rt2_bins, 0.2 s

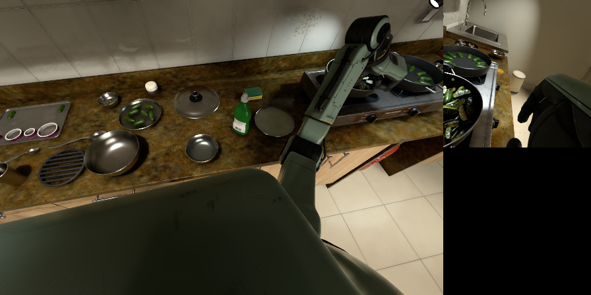R 686 445 1119, 26 18 -95, 90 -40 17, 15, tips 23 32 129, 23 81 130, 8 53 89, -13 48 79. Base. Head 76 58. Camera 47 67 1526, 13 51 -85, 97 -24 0

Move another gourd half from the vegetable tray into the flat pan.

0 128 128 128 128 128 128 221 128 128 128 128 128 128 128 128 128 128 128 128 81 128 127 128 128
